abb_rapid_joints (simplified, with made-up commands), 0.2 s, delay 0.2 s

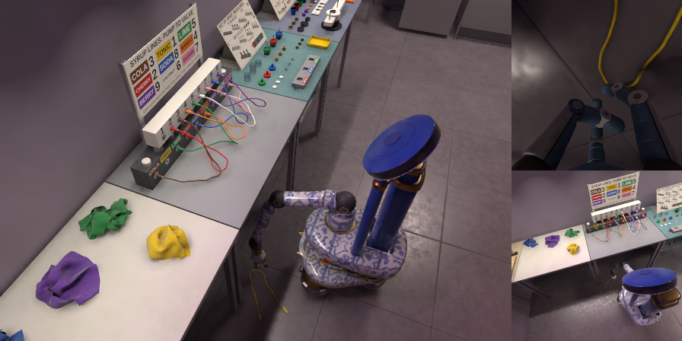R joints -9 94 23 75 -57 30 37, 446 187 65, -10 -4 -99, 90 43 -11, 26, tips 0 28 102, 15 9 147, -15 9 147. Torso joints 96. Base. Camera 9 1226 2169, 27 -62 -74, -92 -39 -1
MoveAbsJ [-8.8,93.8,23.1,74.6,-56.6,30.1,36.8], v10, fine, tool0;
g_MoveTo 26.0;
Set_thumb [0.0,28.5,102.3];
Set_index [14.8,9.0,146.8];
Set_middle [-14.8,8.7,146.8];
Set_torso [96.2];
Set_base [0.0,0.0,0.0];

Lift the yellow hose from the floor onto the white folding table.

MoveAbsJ [-8.6,95.4,24.1,72.1,-54.9,32.0,36.9], v50, fine, tool0;
g_MoveTo 26.1;
Set_thumb [0.0,28.4,102.3];
Set_index [15.4,9.5,146.5];
Set_middle [-14.7,8.7,146.9];
Set_base [-0.3,0.0,0.0];
